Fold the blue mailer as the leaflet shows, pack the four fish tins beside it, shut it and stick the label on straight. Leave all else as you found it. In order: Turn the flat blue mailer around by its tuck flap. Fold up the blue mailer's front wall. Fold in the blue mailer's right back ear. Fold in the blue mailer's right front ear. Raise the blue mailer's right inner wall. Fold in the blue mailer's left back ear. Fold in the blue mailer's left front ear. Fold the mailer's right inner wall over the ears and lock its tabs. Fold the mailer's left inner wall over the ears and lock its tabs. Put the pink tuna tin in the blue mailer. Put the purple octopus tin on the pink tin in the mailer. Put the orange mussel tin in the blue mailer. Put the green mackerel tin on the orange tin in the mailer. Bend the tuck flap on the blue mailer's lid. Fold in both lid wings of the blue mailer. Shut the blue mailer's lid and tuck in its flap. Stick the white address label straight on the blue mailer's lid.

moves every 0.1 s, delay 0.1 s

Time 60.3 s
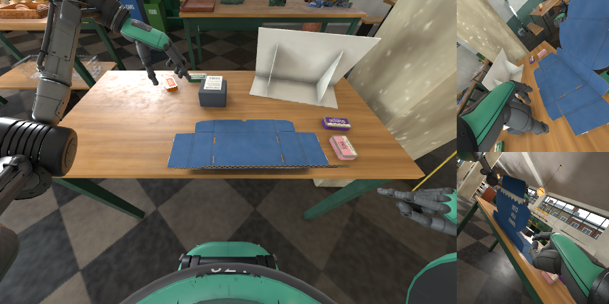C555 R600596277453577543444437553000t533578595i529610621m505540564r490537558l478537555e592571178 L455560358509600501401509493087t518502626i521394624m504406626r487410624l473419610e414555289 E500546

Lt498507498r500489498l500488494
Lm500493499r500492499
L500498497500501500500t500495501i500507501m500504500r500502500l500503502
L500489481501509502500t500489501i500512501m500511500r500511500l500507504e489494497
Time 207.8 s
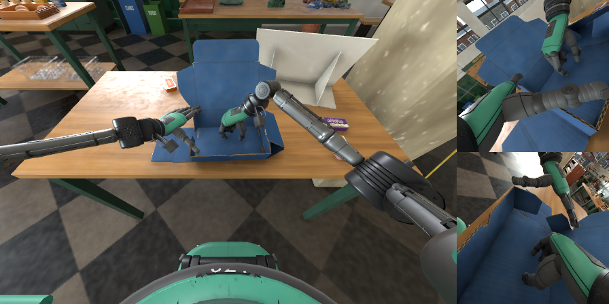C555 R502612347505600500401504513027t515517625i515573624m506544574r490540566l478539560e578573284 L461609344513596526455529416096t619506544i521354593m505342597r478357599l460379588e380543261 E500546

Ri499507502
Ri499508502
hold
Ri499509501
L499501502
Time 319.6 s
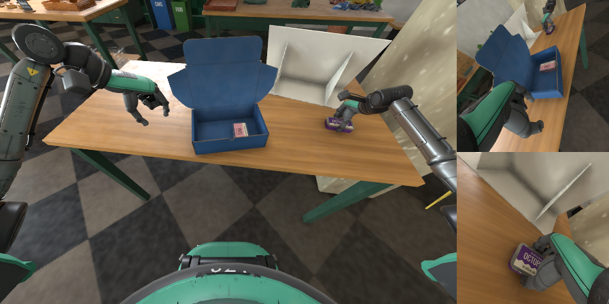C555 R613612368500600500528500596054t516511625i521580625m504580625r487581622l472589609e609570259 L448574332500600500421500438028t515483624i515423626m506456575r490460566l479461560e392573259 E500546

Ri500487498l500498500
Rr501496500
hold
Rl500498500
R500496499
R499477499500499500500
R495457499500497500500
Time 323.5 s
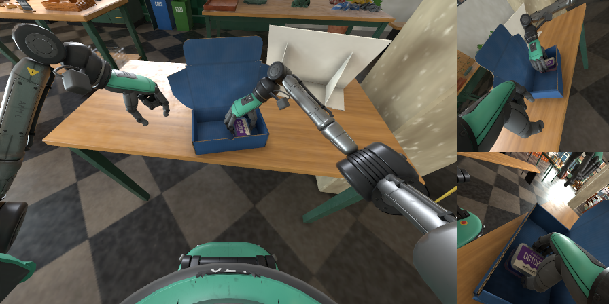C555 R510606352500600500401500486054t515511624i521579625m504580626r488580621l472582609e573571287 L448574332500600500421500438028t515483624i515423626m506456575r490460566l479461560e392573259 E500546

hold
R500500500t499511499i500494499m501496499r500499500l500499500
Rt499500500i500499500m500499500r500500501l500499500
Rt500499500i500501500m500501500r500501500l500501500
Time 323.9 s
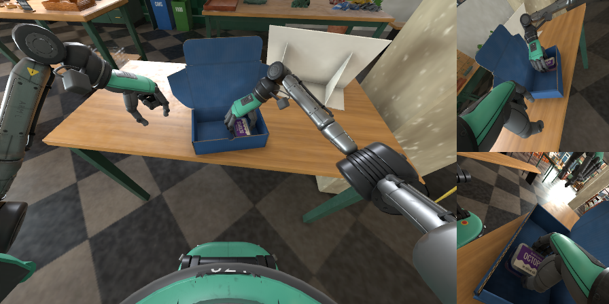C555 R510606352500600500401500485055t515510624i521579625m504580625r487580621l472582609e573571287 L448574332500600500421500438028t515483624i515423626m506456575r490460566l479461560e392573259 E500546

Rt500499500i500502500m500502500r500502500l500503500
Rt500499500i500503500m500503500r500503499l500504500
Rt500498500i500503500m500503500r500503500l500503500
Rt500493500i500509500m500509500r500508500l501505500
Rt500493500i500510500m500510500r500509500l501506499
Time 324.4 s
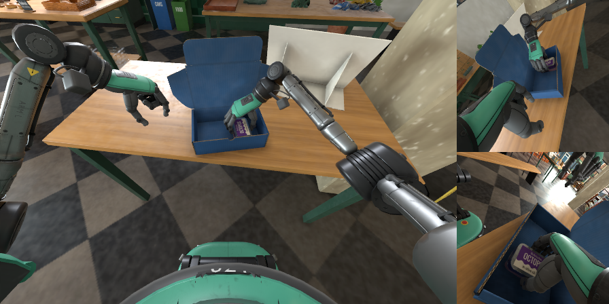C555 R510606352500600500401500485062t515507624i521583625m504584626r487584621l472586609e573571287 L448574332500600500421500438028t515483624i515423626m506456575r490460566l479461560e392573259 E500546

Rt500495500
Rt500499500l500504499
hold
hold
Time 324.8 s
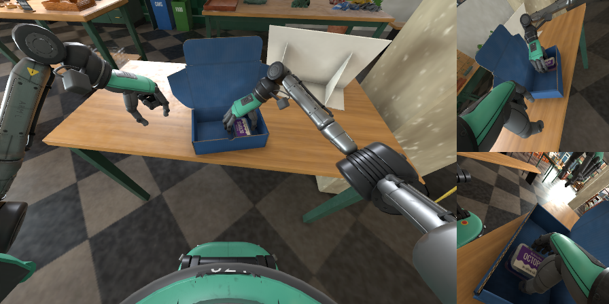C555 R510606352500600500401500485076t515501624i521592625m504593626r487592621l473592608e573571287 L448574332500600500421500438028t515483624i515423626m506456575r490460566l479461560e392573259 E500546

hold
hold
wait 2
R500489500
R500471500e505489505
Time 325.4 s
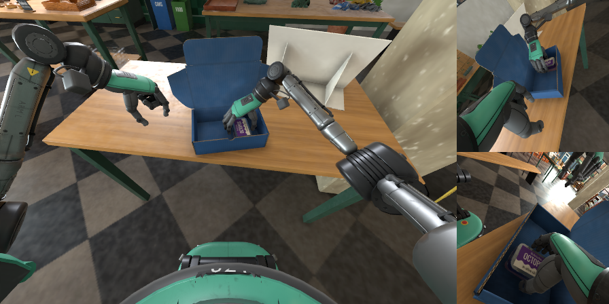C555 R510605352500600499401500485076t515501624i521592625m504593626r487592621l473594607e573570287 L448574331500600499421500438028t515483624i515423626m506456575r490460566l479461560e392573259 E500546

R500456500
R500451500
R500461500
R500478500
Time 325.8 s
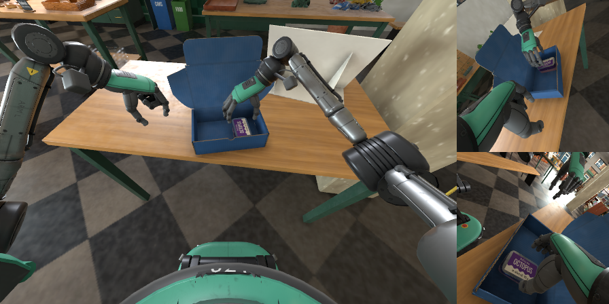C555 R510590352500600500401500485076t515501624i521592625m504593626r487592621l473594607e574565290 L448574331500600500421500438028t515483624i515423626m506456575r490460566l479461560e392573259 E500546

hold
hold
hold
R518498491501509501500
R536496481501518502500
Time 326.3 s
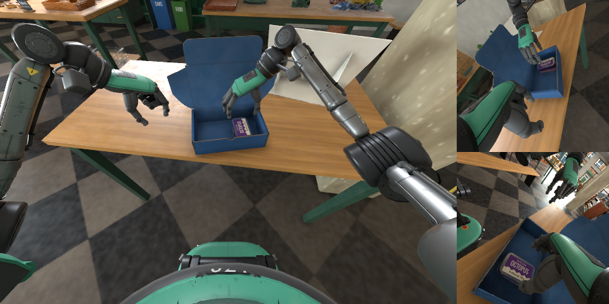C555 R511586352500600500401500486076t515501624i521592625m504593626r487592621l473594607e576564289 L448574331500600499421500438028t515483624i515423626m506456575r490460566l479461560e392573259 E500546

R548495475501523503500
R548494474501523503500
R546494475501522502500
R545494476500522502500
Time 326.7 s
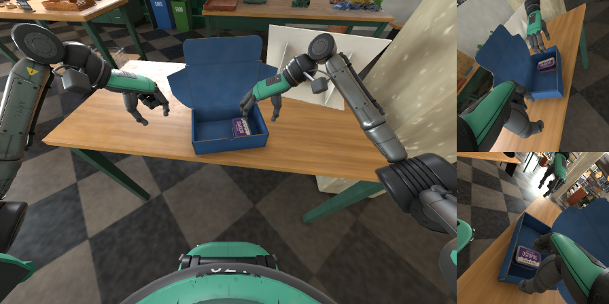C555 R529584343496600503401496517076t515501624i521592625m504593626r487592621l473594607e597571273 L448574331500600500421500438028t515483624i515423626m506456575r490460566l479461560e392573259 E500546

R545495476500522503500
R547495476500523503500
R547495475501523502500
R546494475501523502500
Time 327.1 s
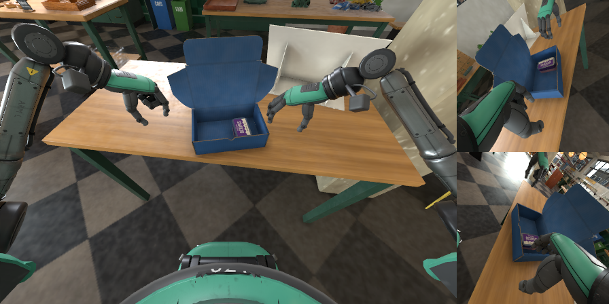C555 R547582333493600505412492546076t515501624i521592625m504593626r487592621l473594607e614568253 L448574331500600499421500438028t515483624i515423626m506456575r490460566l479461560e392573259 E500546

R543494476501521502500e526481445
R541494478500520502500e511498450
R541496478500520503500e498516453
R543496477500521502500e489525456
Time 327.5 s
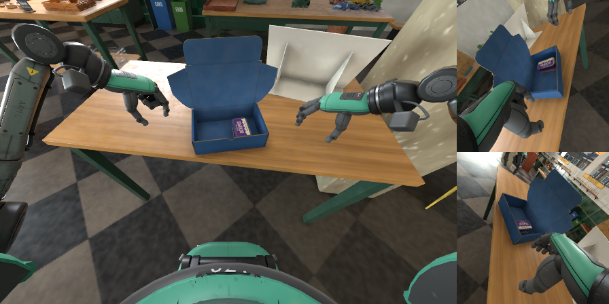C555 R562580326492599509427488567076t515501624i521592625m504593626r487592621l473594607e620564236 L448574332500600500421500438028t515483624i515423626m506456575r490460566l479461560e392573259 E500546

R532498483500516501500e490519469
R516499492
hold
hold
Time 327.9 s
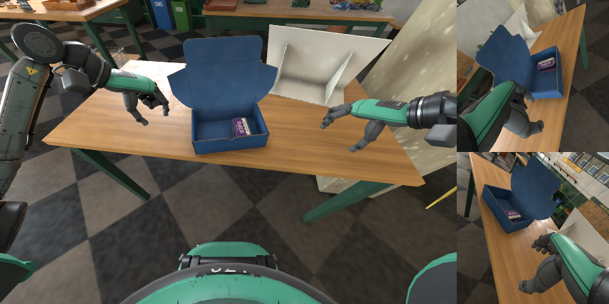C555 R575579319492599512443485581076t515501624i521592625m504593626r487592621l473594607e617571223 L448574331500600500421500438028t515483624i515423626m506456575r490460566l479461560e392573260 E500546

hold
hold
L502499499501501499500
L506499499501503497500
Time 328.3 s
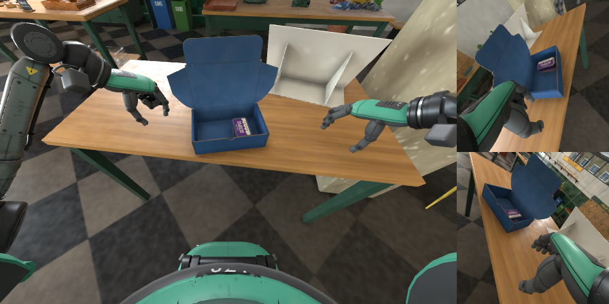C555 R575579319492599511443486581076t515501624i521592625m504593626r487592621l473594607e617571223 L448574331500600500421500438028t515483624i515423626m506456575r490460566l479461560e392573259 E500546

L510499498502506495500e501502498
L515497497503508492500e500502496
L519495495504510489500e500503495
L524493494505511486500e501506494
